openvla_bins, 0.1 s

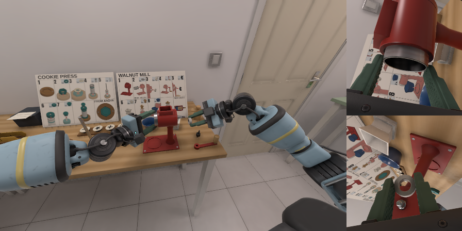R 86 24 522, -76 32 56, 13 93 -35, 29. L -87 17 489, 59 -37 71, 3 89 45, 58. Base. Camera 434, 0 -83 -55

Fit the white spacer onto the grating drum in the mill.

128 128 128 128 128 128 0 128 128 128 128 128 128 112 128 128 128
